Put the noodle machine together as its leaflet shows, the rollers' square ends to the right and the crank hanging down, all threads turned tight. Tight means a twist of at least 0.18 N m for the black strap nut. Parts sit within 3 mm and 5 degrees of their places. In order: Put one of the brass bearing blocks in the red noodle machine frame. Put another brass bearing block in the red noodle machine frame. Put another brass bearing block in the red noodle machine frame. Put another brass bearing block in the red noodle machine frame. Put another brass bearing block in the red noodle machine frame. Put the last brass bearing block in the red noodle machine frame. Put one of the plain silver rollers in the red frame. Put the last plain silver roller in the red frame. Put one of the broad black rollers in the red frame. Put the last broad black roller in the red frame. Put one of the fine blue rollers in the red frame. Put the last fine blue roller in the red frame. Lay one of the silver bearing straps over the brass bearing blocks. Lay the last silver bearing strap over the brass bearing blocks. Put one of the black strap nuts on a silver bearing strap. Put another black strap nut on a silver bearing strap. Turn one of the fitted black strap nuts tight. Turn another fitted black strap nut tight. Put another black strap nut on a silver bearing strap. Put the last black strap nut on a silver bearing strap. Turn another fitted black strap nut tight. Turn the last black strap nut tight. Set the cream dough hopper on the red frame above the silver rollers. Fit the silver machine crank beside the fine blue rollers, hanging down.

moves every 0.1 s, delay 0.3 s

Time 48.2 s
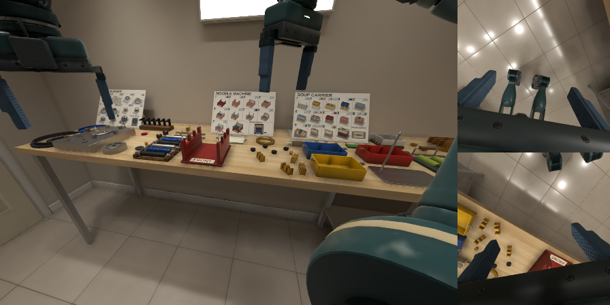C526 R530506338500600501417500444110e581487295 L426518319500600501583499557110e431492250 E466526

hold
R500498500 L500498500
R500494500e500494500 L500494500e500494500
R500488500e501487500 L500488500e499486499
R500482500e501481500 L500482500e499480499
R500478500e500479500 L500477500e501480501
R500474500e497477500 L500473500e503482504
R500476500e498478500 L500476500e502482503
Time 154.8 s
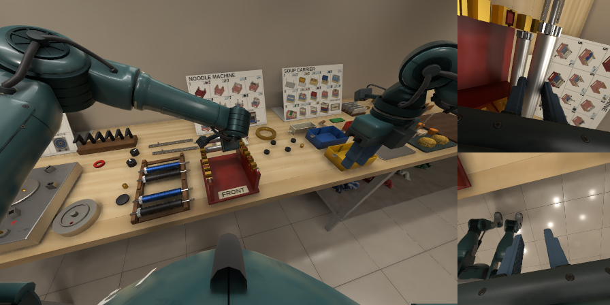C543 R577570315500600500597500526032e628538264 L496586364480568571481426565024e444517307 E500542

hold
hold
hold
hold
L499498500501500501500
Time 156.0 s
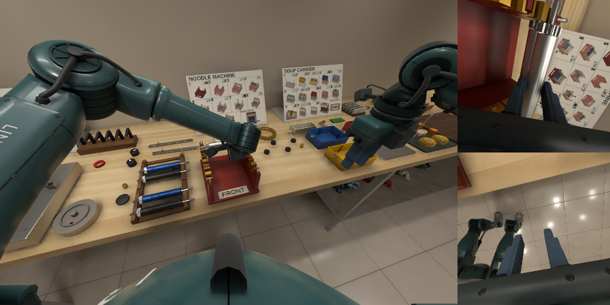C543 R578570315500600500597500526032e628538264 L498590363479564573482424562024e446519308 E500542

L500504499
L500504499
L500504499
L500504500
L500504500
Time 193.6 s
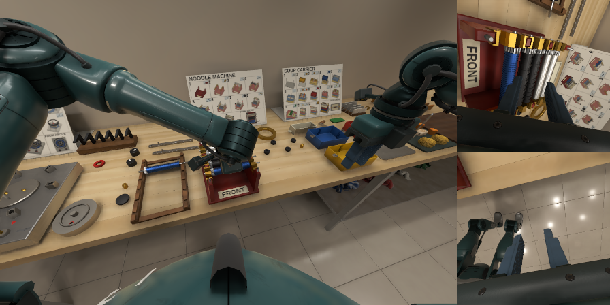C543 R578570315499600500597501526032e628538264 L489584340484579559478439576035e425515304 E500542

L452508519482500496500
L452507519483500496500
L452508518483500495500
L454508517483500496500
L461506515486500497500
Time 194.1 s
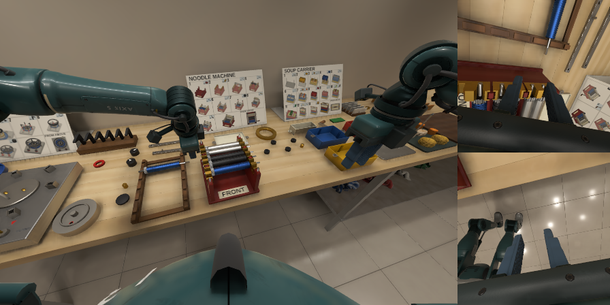C543 R578570315499600500597501526032e628538265 L462588350492596528473471592035e403521297 E500542

L469506512489500497500
L480508508493500498500
L489510504496500499500
L496508501
L499504501
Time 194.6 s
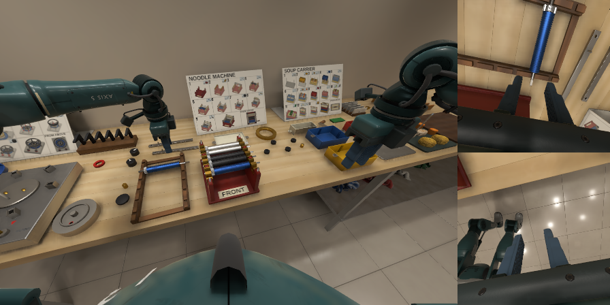C543 R578570315500600500597500526032e628538264 L442592358499600504471496596035e399527296 E500542

hold
L500500500
hold
L496506499
L491515497
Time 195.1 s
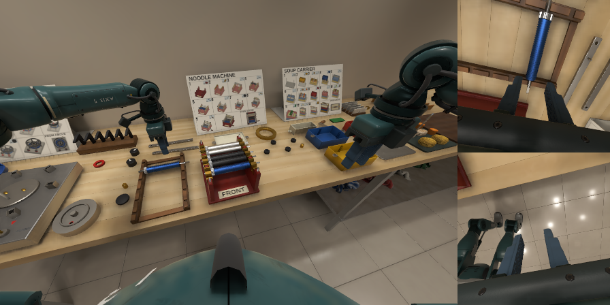C543 R578570315500600500597500526032e628538264 L439595359500600500471500596035e400529297 E500542

L488526496
L487534495500501500500
L490537496
L496533498e502512503
L500526500
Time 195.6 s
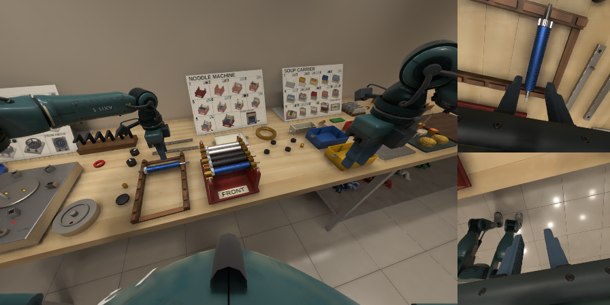C543 R578570315500600500597500526032e628538265 L435605357500600500472500596035e397534295 E500542

L501518500
L500510500
hold
hold
L500500500500500500465
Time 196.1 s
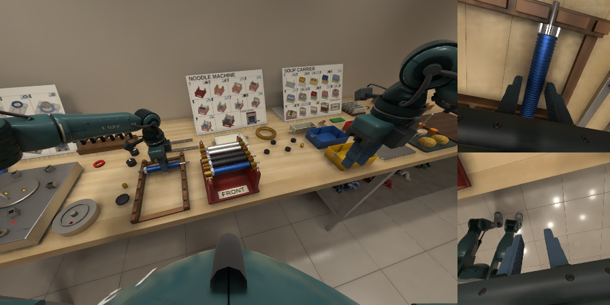C543 R578570315500600500597500526032e628538265 L434618357500600500472500596035e398539296 E500542

hold
hold
hold
hold
L500494500
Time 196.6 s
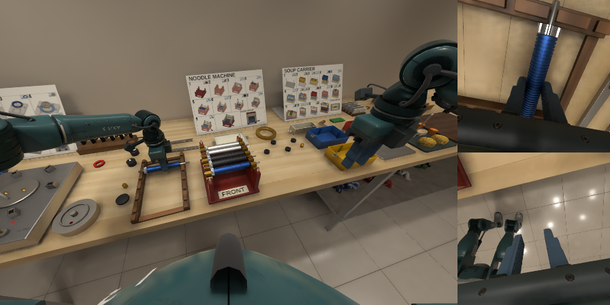C543 R578570315500600500597500526032e628538265 L434618357500600500472500596025e398539296 E500542

L500485500
L500471501
L500460500
L501457500
L501462500
L500471501
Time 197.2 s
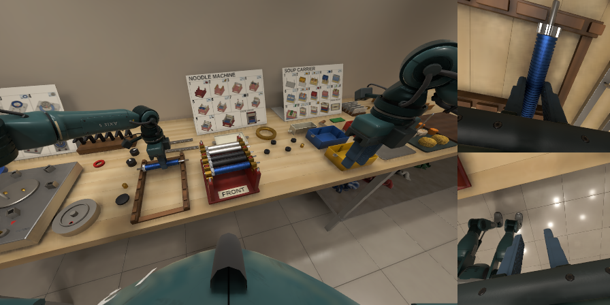C543 R578570315500600500597500526032e628538264 L434610357500600500472500596024e396534295 E500542

L500481500
L500489500
hold
L500498500500500501500
hold
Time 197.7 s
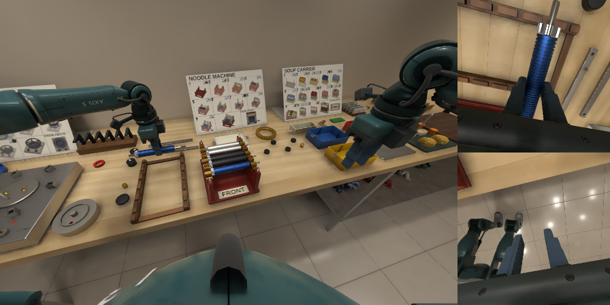C543 R578570315500600500597500526032e628538264 L434595357500600500472500596024e395529294 E500542

hold
L501492500
L503483499501500500500
L511480497504500501500e500486497
L521483493507500502500
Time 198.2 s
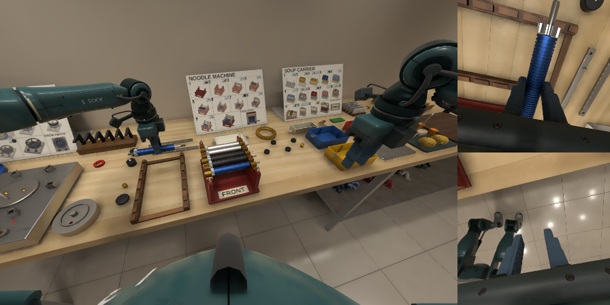C543 R578570315500600500597500526032e628538264 L434594357500600500472500596024e396529294 E500542

L533489490510500503500
L541494488513500504500
L545497486514500504500
L547497485515500504500
L548498485516500504500
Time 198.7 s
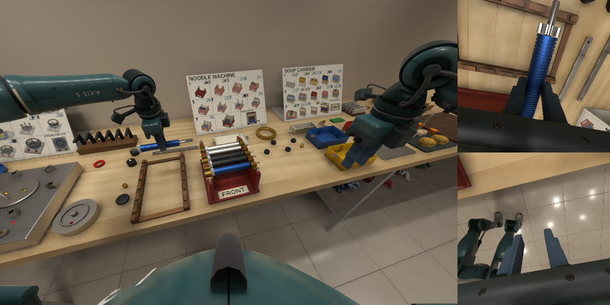C543 R578570315500600500597500526032e628538264 L445587354496599513472487595024e397523293 E500542

L548498486515501505500
L549497485515501505500e540488517
L548496485516500504500e546489516
L548497484516500504500e551490514
L547497484515500504500e557493512
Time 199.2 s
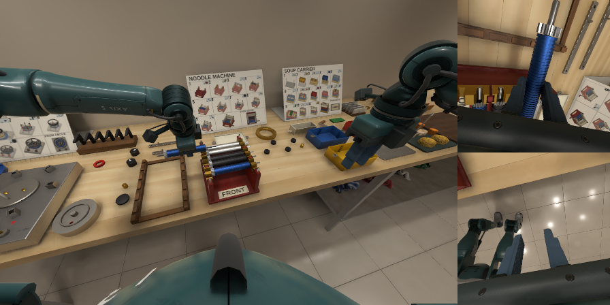C543 R578570315500600500597500526032e628538264 L468587347489592538475461588024e408518299 E500542

L546496485515500504500
L544496486514500504500
L537500488512500503500
L529504490510501503500
L517508494507501502500
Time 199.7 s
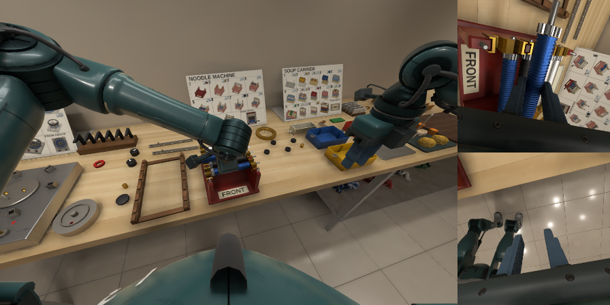C543 R578570315500600500597500526032e628538264 L494586339482576563479435573024e436514306 E500542

L508510497
L502508499
hold
hold
hold
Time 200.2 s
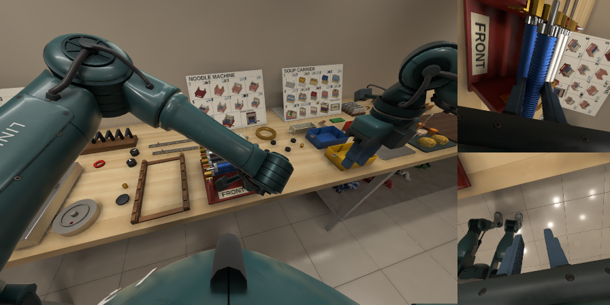C543 R577570315500600500597500526032e628538264 L507589335479564574483423562024e455518306 E500542

L499499499
L497500499
L495502499
L495502498501499500500
L496503498
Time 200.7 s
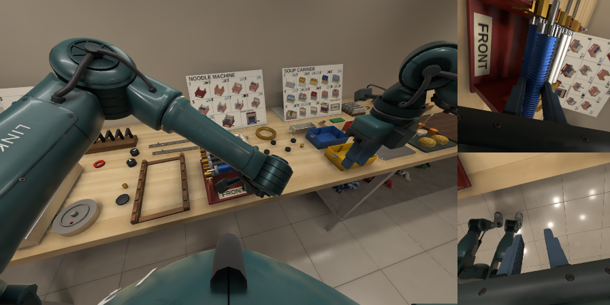C543 R578570315500600500597500526032e628538264 L507590335479565573482424562024e455518306 E500542

L498503499
L499504499
L500504499
L501504499
L501504500
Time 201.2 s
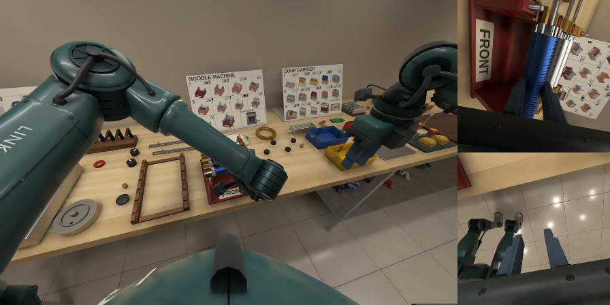C543 R578570315500600500597500526032e628538264 L505593334479564574482423562024e454519307 E500542

L500505500
L500505500
L500504499
L500504499
L500504499
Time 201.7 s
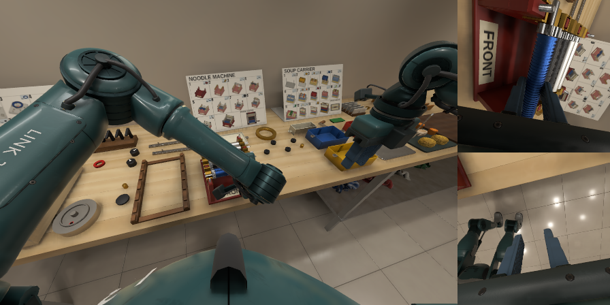C543 R578570315500600500597500526032e628538264 L505595334479564574482423562024e455521307 E500542

L500505499
L500504499
L500504499
L500504499
L500504499
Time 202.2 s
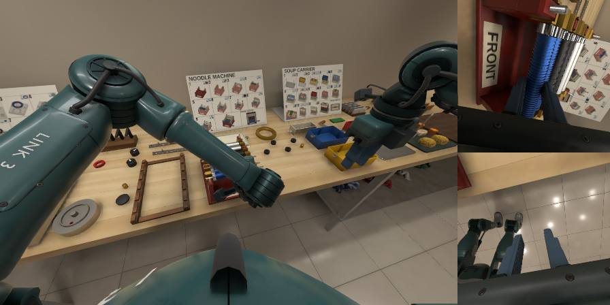C543 R578570315500600500597500526032e628538264 L505599334479564574482423562024e456523308 E500542

L500503499
hold
L500499500
hold
hold
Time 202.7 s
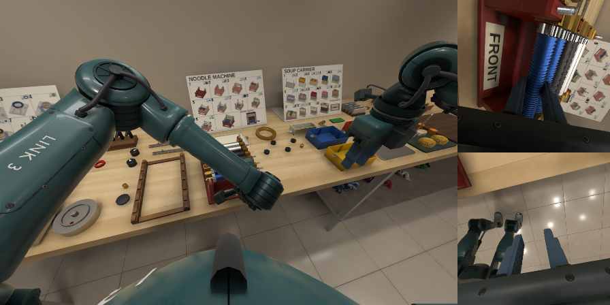C543 R578570315500600500597500526032e628538265 L505600335478563574482423561024e456524308 E500542

hold
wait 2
L500500500500500500510
L500500500500500500506
hold
hold
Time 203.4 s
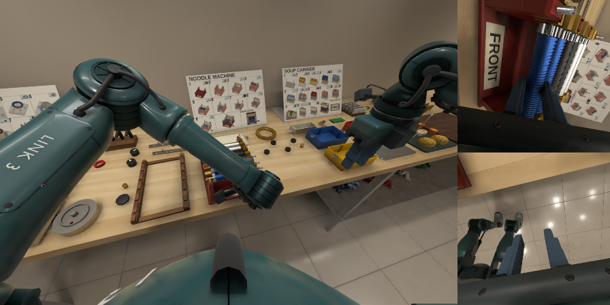C543 R578570315500600500597500526032e628538264 L505600334479564574482423562024e456524308 E500542

L501498496
L503491489
L504484485
L504479484
L503474487
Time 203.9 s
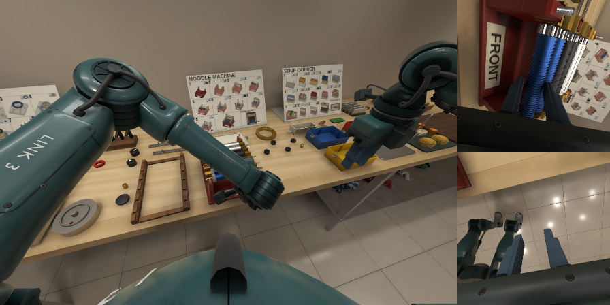C543 R578570315500600500597500526032e628538264 L506598332479564574482423562030e457523307 E500542

L500469494499500500500
L492470499497500500500
L481478499495500499500
L470485497492500498500
L459490495489500497500
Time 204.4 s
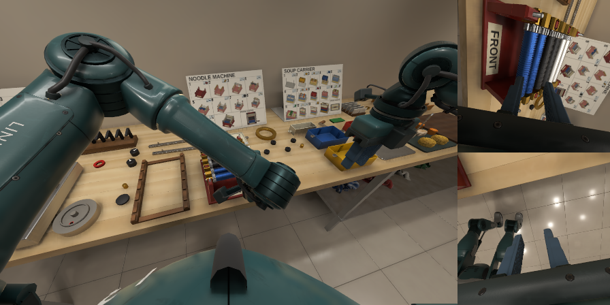C543 R577570315499600500597501526032e628538264 L506584327479566572482425563030e453515306 E500542

L452493495486500496500
L449494494485499496500
L448494494485499496500
L448494493485500496500e433502471
L448494493485500496500
